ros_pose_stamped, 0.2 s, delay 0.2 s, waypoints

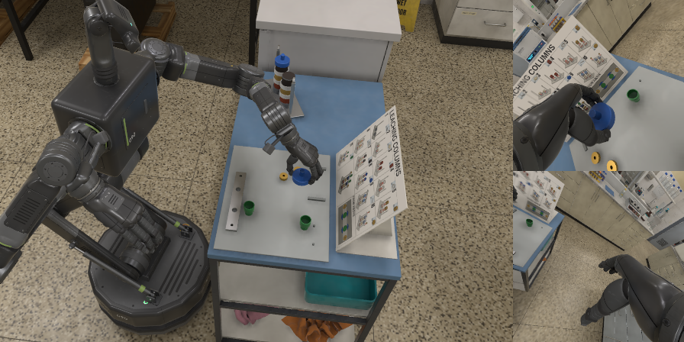R 303 -401 426, 0 0 -100, 100 0 0, 96, tips 15 -12 123, 21 106 124, 4 106 125, -13 107 122, -28 104 102. L 573 108 152, 1 0 -100, -100 8 -1, 52, tips 15 -13 124, 24 -80 125, 6 -80 125, -10 -43 56, -22 -42 51. Base. Camera 708 -855 1283, -18 63 -76, 95 32 3
right_pose: {position: {x: 0.3030, y: -0.4006, z: 0.4260}, orientation: {x: -0.707, y: -0.707, z: 0.002, w: 0.001}}
right_gripper: {position: 0.0960}
right_thumb: {thumb_x: 0.0150, thumb_y: -0.0120, thumb_z: 0.1231}
right_index: {index_x: 0.0211, index_y: 0.1057, index_z: 0.1242}
right_middle: {middle_x: 0.0039, middle_y: 0.1063, middle_z: 0.1253}
right_ring: {ring_x: -0.0125, ring_y: 0.1067, ring_z: 0.1216}
right_little: {little_x: -0.0282, little_y: 0.1044, little_z: 0.1022}
left_pose: {position: {x: 0.5732, y: 0.1085, z: 0.1517}, orientation: {x: -0.677, y: 0.736, z: -0.002, w: 0.005}}
left_gripper: {position: 0.0522}
left_thumb: {thumb_x: 0.0145, thumb_y: -0.0125, thumb_z: 0.1242}
left_index: {index_x: 0.0237, index_y: -0.0795, index_z: 0.1254}
left_middle: {middle_x: 0.0057, middle_y: -0.0799, middle_z: 0.1251}
left_ring: {ring_x: -0.0101, ring_y: -0.0431, ring_z: 0.0557}
left_little: {little_x: -0.0220, little_y: -0.0420, little_z: 0.0511}
base: {forward: 0.0000, left: 0.0000, turn_left: 0.000}

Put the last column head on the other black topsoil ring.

right_pose: {position: {x: 0.3028, y: -0.4010, z: 0.4260}, orientation: {x: -0.707, y: -0.707, z: 0.001, w: 0.000}}
left_pose: {position: {x: 0.5308, y: 0.2043, z: 0.1756}, orientation: {x: -0.699, y: 0.715, z: -0.001, w: 0.000}}
left_gripper: {position: 0.0380}
left_thumb: {thumb_x: 0.0160, thumb_y: -0.0274, thumb_z: 0.1223}
left_index: {index_x: 0.0228, index_y: -0.0713, index_z: 0.1245}
left_middle: {middle_x: 0.0058, middle_y: -0.0726, middle_z: 0.1232}
left_ring: {ring_x: -0.0102, ring_y: -0.0434, ring_z: 0.0554}
left_little: {little_x: -0.0212, little_y: -0.0410, little_z: 0.0511}
base: {forward: -0.0005, left: -0.0004, turn_left: 0.000}
